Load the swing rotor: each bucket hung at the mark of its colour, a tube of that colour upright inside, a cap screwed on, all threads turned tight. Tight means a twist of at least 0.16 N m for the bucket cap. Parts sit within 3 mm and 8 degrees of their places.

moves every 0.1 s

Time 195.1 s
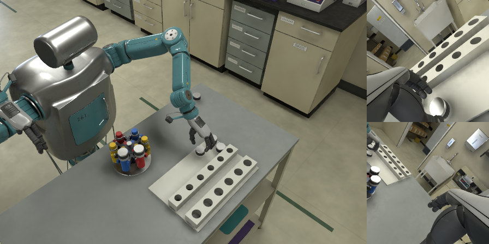C545 R386675405500600500582500443096t515488623i521606624m504606625e326674381 L520739457500600500417500555048t515485624i521422625m504422625e492667540

L501508500
L502516500t500497500i500503500m500502500
L501516500t500492500i500509500m500508500
L500511500t500497500i500502500m500501500
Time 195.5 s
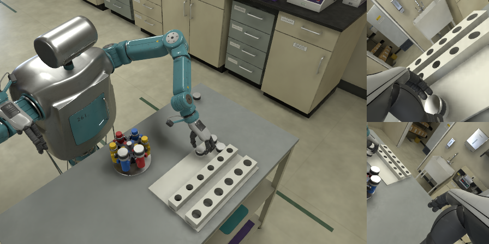C545 R386675405500600500582500443096t515488623i521606624m504606625e326674381 L520744457500600500417500555038t516480624i521427626m504426625e493670539

Lt500488498i500507498m500503499
L500502501t501478495i499513497m500507498
Lt502472492i499518496m500510498
Lt503475492i499518495
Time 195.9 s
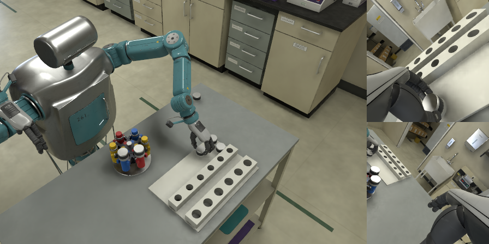C545 R385675405500600500582500443096t515488623i521606624m504606625e326674381 L520745457500600500417500555032t515475624i521428625m504428625e493671539

Lt503474492i499519495m500509498
hold
L500499500
L500496500t503475492
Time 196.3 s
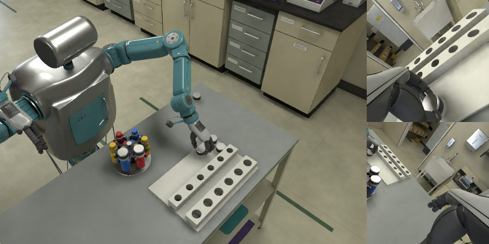C545 R386675405500600500582500443096t515488623i521606624m504606625e326674381 L520745457500600500417500555032t515476624i521429625m503429625e493671539

L499486499500498500500
L496474499500496500500t502477493i500517496m501507498
L486465497500492500500i500516496e491476497
L476460496500488500500t502478493
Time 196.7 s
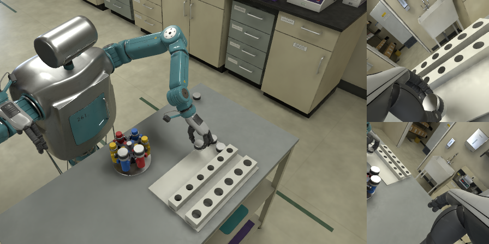C545 R386675406500600500583500443096t515488623i521606624m504606625e326674381 L516733456500600500412500548032t515476624i522429625m504429625e491665539

L465462494500486500500t502478494i499515496
L458467493500485500500
L453472493501485500500t502479494
L450475492501485500500m500506498e477475473
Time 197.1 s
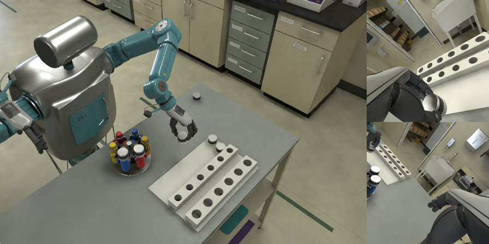C545 R386675405500600500582500443096t515488623i521606624m504606625e326674381 L498720453500600500404500528032t515476624i521429625m504429625e485654532

L449479492500484500500t502480494i499514496e475477471
L448482491500484500500e473480470
L447484491501485501500
L446487491501485501500t502478494i499515496m501507498
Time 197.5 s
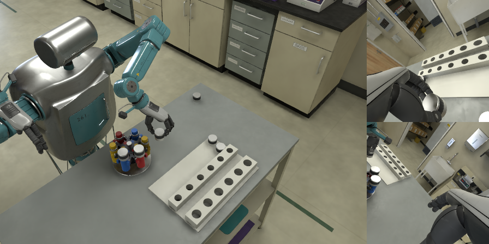C545 R386675405500600500582500443096t515488623i521606624m504606625e326674381 L476712450500600500400500505032t515476624i521429625m504429625e474645520

L446489491500484500500t503477493i499516496
L446491491500484500500
L445494491500485500500e477509465
L446497491500485501500e479516464
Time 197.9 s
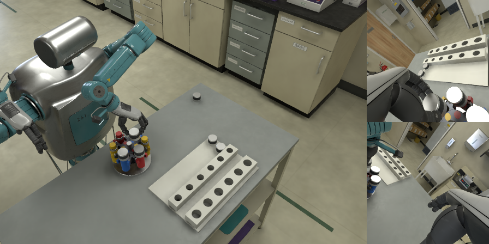C545 R385675405500600500582500443096t515488623i521606624m504606625e326674381 L452709446501600500402501481032t516476624i521429625m504429625e462644506

L450501492500486501500t502477493e473512467
L454505493501487500500
L465510495500489500500
L478513496500492501500
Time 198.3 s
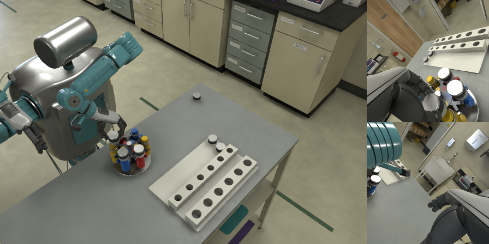C545 R385675405500600500582500443096t515488623i521606624m504606625e326674381 L435711443501600500407501464032t516476624i521429625m504429625e450649494

L491510498500496501500
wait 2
L500500500
hold
L499502499501500500500
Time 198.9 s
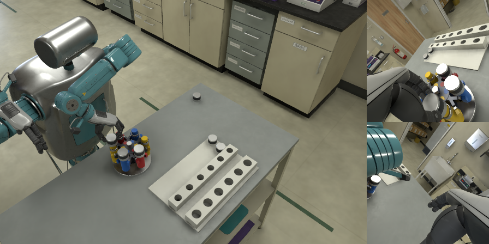C545 R386675405500600500582500443096t515488623i521606624m504606625e326674381 L434713443500600500408500462032t516476624i521429625m504429625e448650492

L499505499502500499500
L500509499
L500511500e503509495
L500512500e507512495
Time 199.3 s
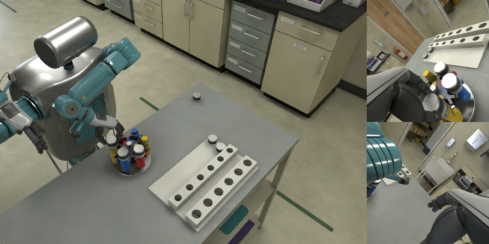C545 R385675405500600500582500443096t515488623i521606624m504606625e326674381 L434717442501600502408502462032t516476624i521429625m504429625e448653490

L500511500e505511495
L500508500e503507497
L500506500
hold
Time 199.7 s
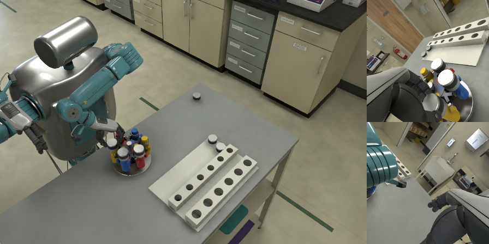C545 R386675405500600500582500443096t515488623i521606624m504606625e326674381 L434720442501600502408502462032t516476624i521429625m504429625e450656488

hold
hold
L500501500500511500500
L500501500500524500500
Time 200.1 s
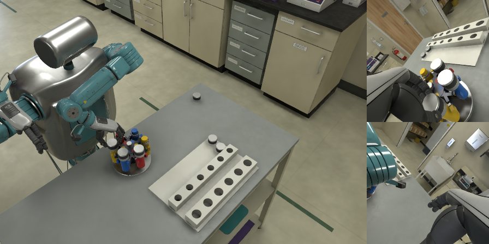C545 R385675405500600500582500443096t515488623i521606624m504606625e326674381 L434720442501600502406502467032t516476624i521429625m504429625e451656489

L500502501500537500500
L499502501501546500500
L499502501501552500500e534500523
L500502501501555501500e542510526
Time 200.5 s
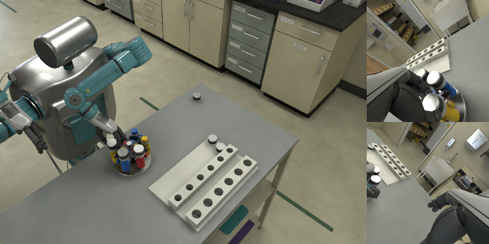C545 R385675405500600500583500443096t515488623i521606624m504606625e326674381 L433720443502600501404502529032t516476624i521429625m504429625e460654496

L500501501500556501500
L500502501500555500500
L500502501500555500500e541518538
L501502501500556500500
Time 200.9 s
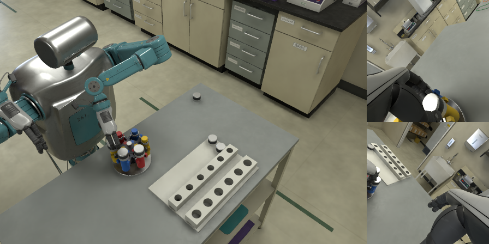C545 R385675406500600500583500444096t515488623i521606624m504606625e326674381 L433720443503600500455501589032t516476624i521429625m504429625e478660510

L502502501500554500500
L501502501500552501500
L501502500500549501500
L501502500500546500500e511525508
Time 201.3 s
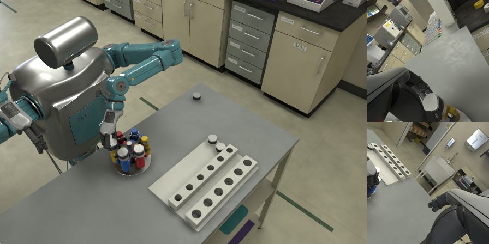C545 R385675405500600500582500443096t515488623i521606624m504606625e326674381 L434720443502600499528501596032t516476624i521429625m504429625e489671522

L501502500500545500500e506522500
L501502499500546501500
L501502499500548501500
L501502499500552500500
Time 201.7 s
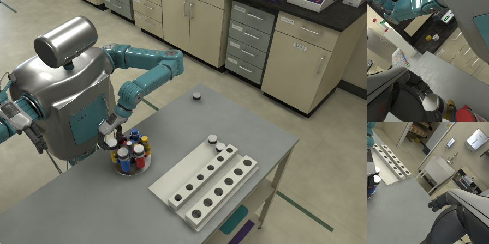C545 R386675406500600500582500443096t515488623i521606624m504606625e326674381 L434720443500600498582501558032t516476624i521429625m504429625e490682518

L500502499500554500500e481518462
L500502499501553500500t500478494i500516496m500508498
L500502499501549500500
L500502499500541500500e475493469
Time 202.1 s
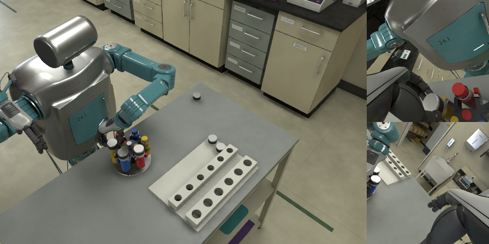C545 R385675405500600500582500443096t515488623i521606624m504606625e326674381 L434720443499600499599501486032t516476624i521429625m504429625e480688502

L500502499500531500500t500483495i500512497m500506498e480484479
L500501499500517500500t500494499i500504499m500502499
Lt500501500i500499500m500499500
L500501500500502500500t500501500i499498500m500498500
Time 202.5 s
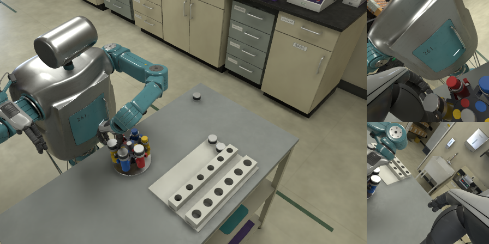C545 R385675405500600500582500443096t515488623i521606624m504606625e326674381 L434720443498600499591501459034t516477624i522428625m504428625e475684496

Lt500501500i499498500m500498500
Lt500502500i500498500m500498500
Li500498500m500498500
Li500499500m501500500
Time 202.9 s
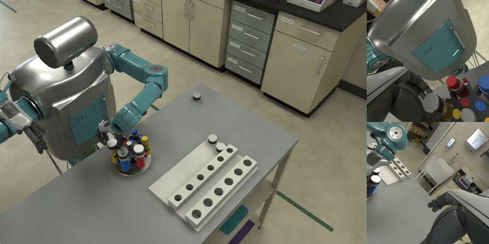C545 R385675405500600500582500443096t515488623i521606624m504606625e326674381 L434721443498600499591501458039t516479624i521425625m504426625e475684496

Li500501500m500501500
Lt500501500i500501500m500501500
Lt499501500m500499500
L500500500500498500500t499501500
L500497500500489500500i500499500e507492508
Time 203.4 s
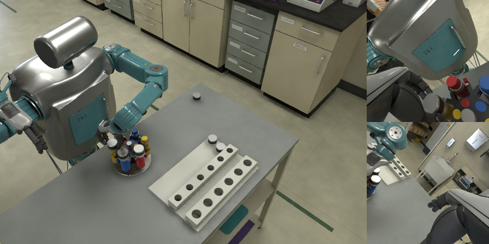C545 R385675405500600500582500443096t515488623i521606624m504606625e326674381 L434721443498600499592501460040t515480624i521426625m504425625e475684496

L500494500500478500500
L500493501500465500500e522489529
L500495501500454500500e526487538
L500497501500447500500e525483544
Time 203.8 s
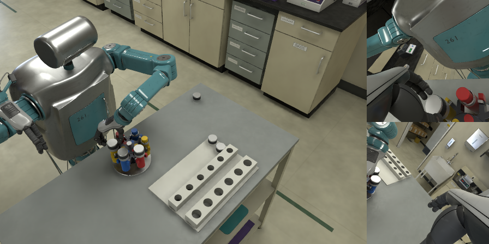C545 R386675405500600500583500443096t515488623i521606624m504606625e326674381 L434718443500600499599500515041t515481624i521425625m504425625e483678507

L500499501499445501500
L499499501499447501500e508463538
L499499501499451501500
L499499500499455501500
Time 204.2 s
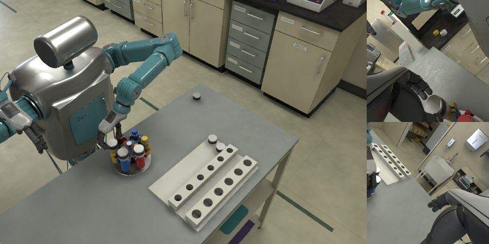C545 R385675406500600500582500443096t515488623i521606624m504606625e326674381 L434718443501600498561501579041t515481624i521425625m504425625e487664522

L499500500499459501500e472443511
L499500500500461500500
L499499500500462500500e460453498
L499499500500461500500e472475492
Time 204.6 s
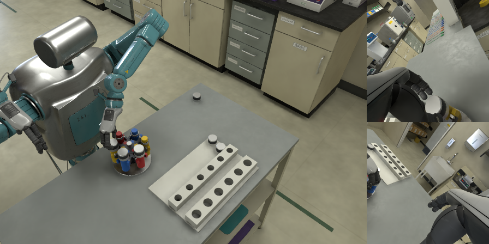C545 R385675405500600500582500443096t515488623i521606624m504606625e326674381 L434718443502600499509501600041t515481624i521425625m504425625e473642525

L500500500500460501500e485493486
L500500499499455501500e487501477
L499499498499449500500e477498469
L499499498500445500500e473503461
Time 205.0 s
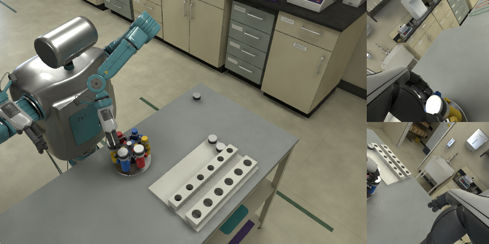C545 R386675406500600500582500443096t515488623i521606624m504606625e326674381 L434718443502600499444502583041t515481624i521425625m504425625e465640516

L499500499500443500500e481518456
L500501500500442500500e488534452
L501501500501443500500e487536456
L500501500501446500500
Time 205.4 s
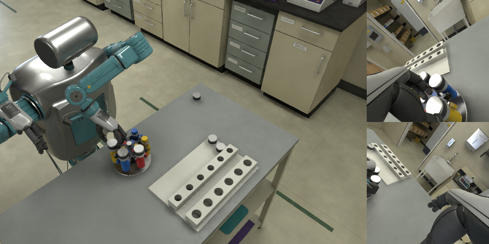C545 R386675405500600500582500443096t515488623i521606624m504606625e326674381 L434718442501600501401501514041t515481624i521425625m504425625e458650497

L499503501501450500500t500499500i500501500
L499505501501461500500t500495500i500505500m500504500
L500507500500474500500
L500505500500486500500i500505500m500504500
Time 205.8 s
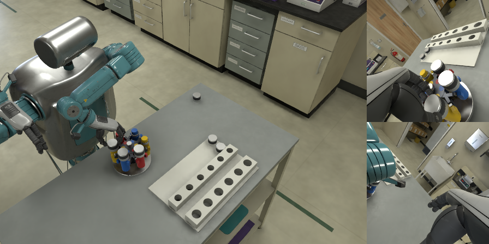C545 R386675405500600500582500443096t515488623i521606624m504606625e326674381 L434720443501600502407501464035t515478624i521428626m504428625e451655489

L500503500t500502500i500499500m500504500
L500502500500508500500t501493499i499505499m500501500
L500501500500520500500t502481496i499512497m500503499
L500500500500532500500t502475493i499516496m500505498
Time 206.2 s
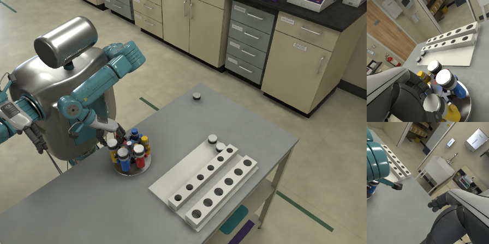C545 R385675405500600500582500443096t515488623i521606624m504606625e326674381 L434720443501600502402502480033t516476624i521428625m504429625e452655490

L500500500500543500500t501481495i500514497m500505498
L501500500500550500500t501479494i500516496m500507498
L501500500500554500500t502476493i500518495m500508498
L500500500500555500500t502474492i499519495e542513528
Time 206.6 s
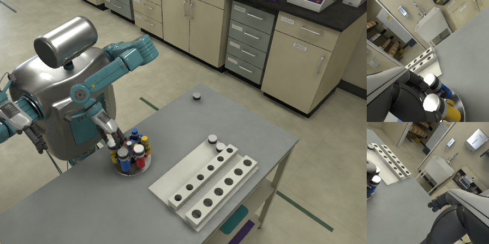C545 R385675405500600500583500443096t515488623i521606624m504606625e326674381 L434720443502600501415502552031t516476624i522429625m504430625e464654499

L500500500500554500500t502475492i499518495m501507498
L501500500500554501500t501476493i499517496
L501500500500555500500t501477494i499516496m501506498
L501500500500554500500t501478494i499515496e532524535
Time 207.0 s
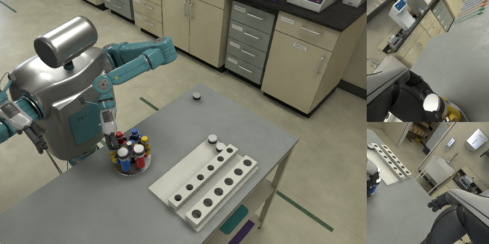C545 R386675406500600500583500443096t515488623i521606624m504606625e326674381 L434720443503600499479502598032t515476624i522429625m504430625e482663513

L501500500500551500500t501480494i499514496m500505498
L501500499500549501500t501482495i499513497
L501500499501547501500
L501500499500546501500
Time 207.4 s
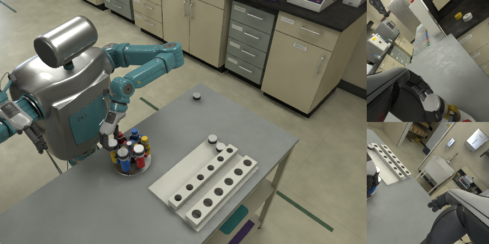C545 R386675406500600500582500443096t515488623i521606624m504606625e326674381 L434720443501600498548501588032t516476624i522429625m504430625e489673522

L500500499500548501500t501480495i499514497e502537487
L500501499500552500500
L500501499501554500500
L499500499501554500500
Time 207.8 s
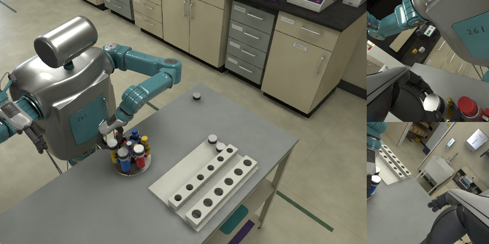C545 R386675406500600500582500443096t515488623i521606624m504606625e326674381 L434720443500600498595501531032t516476624i522428626m504430625e488687513

L499501499501553500500
L499501499501549500500e472496462
L499500500501541500500t499481495e475483471
L499500500501531500500t499486497i499511498m501504499e479480479
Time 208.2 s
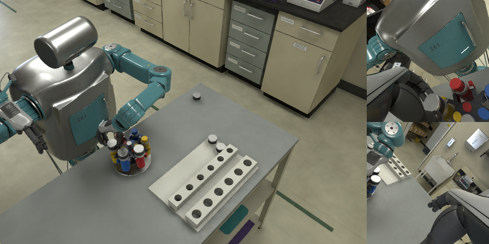C545 R386675405500600500582500443096t515488623i521606624m504606625e326674381 L434720443498600498594502467032t516476624i522428626m504430625e478687498

L499500500501517499500t500495499i500504499m500501499
Lt501500500i500499500m500499500
Lt500501500
Lt500501500i500498500m500498500
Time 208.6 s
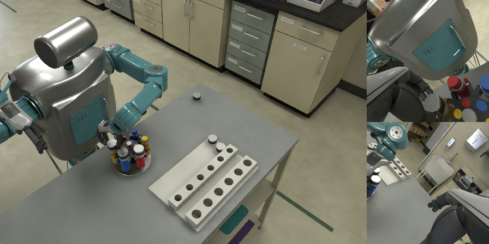C545 R386675405500600500582500443096t515488623i521606624m504606625e326674381 L434720443498600499591501458036t516478624i522427626m504429625e474684495

Lt500502500i500498500m500497500
Lt500502500i500497500
Li500498500m500499500
hold
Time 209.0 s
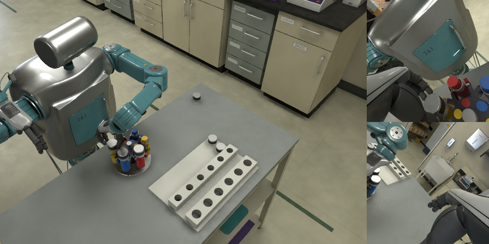C545 R385675405500600500582500443096t515488623i521606624m504606625e326674381 L434720443498600499591501458041t516481624i521425626m504426625e474684495

Lt500501500
Li499501500
Lt499501500m500499500
hold
L500500500500499500500
L500497500500490500500e507493509
L500494500500478500500
L500493500499465500500e523490529
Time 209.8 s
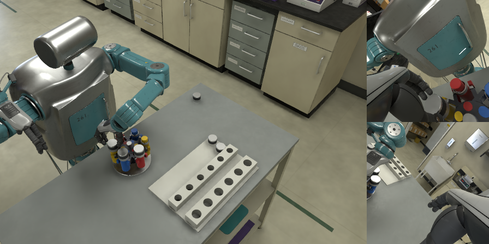C545 R385675405500600500582500443096t515488623i521606624m504606625e326674381 L434719442499600499596501473041t515481624i521425626m504425625e477682499

L501495500499454500500e527488538
L501498501500447501500e525482543
L500499501500445501500
L499499501499447501500
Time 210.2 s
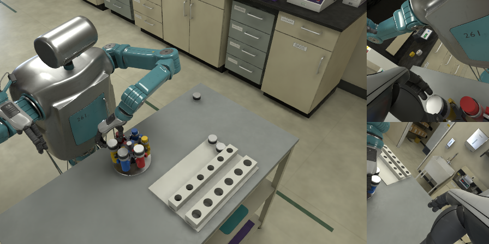C545 R386675406500600500583500443096t515488623i521606624m504606625e326674381 L434718443501600499590500544041t515481624i521425626m504425625e487674515

L499499500499451501500e498456530
L500499500499455501500
L500499500499458500500
L499499500499460500500
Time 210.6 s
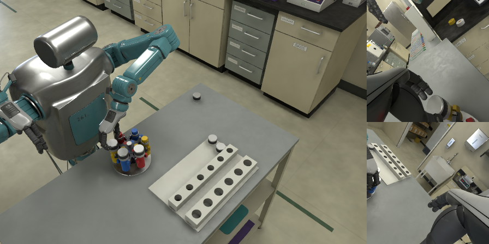C545 R386675406500600500582500443096t515488623i521606624m504606625e326674381 L434718443502600498542501591041t515481624i521425626m504425625e482653525

L499500500500460501500
L500500500500460501500e474475492
L500500500500459500500e480488485
L500500500500453500500e478493476
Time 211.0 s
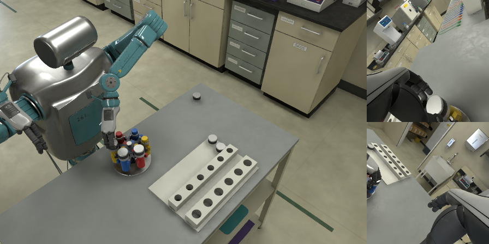C545 R386675405500600500582500443096t515488623i521606624m504606625e326674381 L434718443502600499485501599041t515481624i521425626m504425625e470641521

L499499499499447500500e471494468
L499499499499443500500e476507460
L500500499500443500500e484524454
L500501500500443500500e488536452
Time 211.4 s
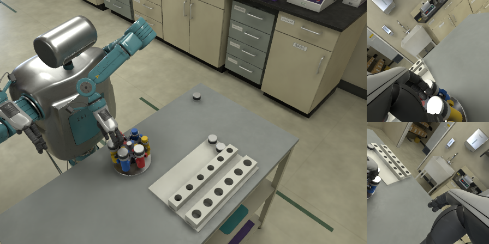C545 R385675406500600500582500443096t515488623i521606624m504606625e326674381 L434717442502600500418502558041t515481624i521425626m504425625e461644506

L499501501501443500500e482530459
L498502501501446500500
L498504501501452500500t500498500i500504500m500501501
L500506500500464500500t500495500i500506500m500504501
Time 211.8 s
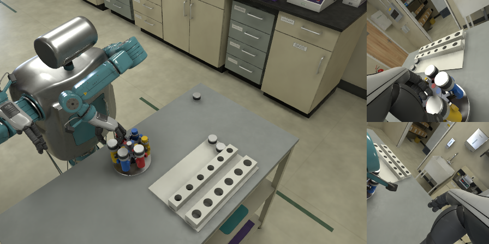C545 R385675405500600500582500443096t515488623i521606624m504606625e326674381 L434718443501600502401502483040t515481624i521426626m504425625e453653492

L500507500500477500500t500495500i500506500m500505500
L500505500500488500500t500501500i500502500m500506500
L499502500500497500500t501491498i500508498m500502499
L500501500501510500500t502479495i499514496m500504498
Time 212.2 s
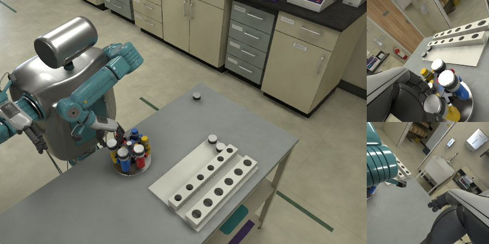C545 R385675405500600500582500443096t515488623i521606624m504606625e326674381 L434720443501600502407502462035t515480624i521430626m504430626e450656489

L500501500501522500500t503472492i499518495m501506497
L500500501500535501500e516490515
L500500501500545501500i499518495m501507498
L500500501500551500500t501475493e535502522
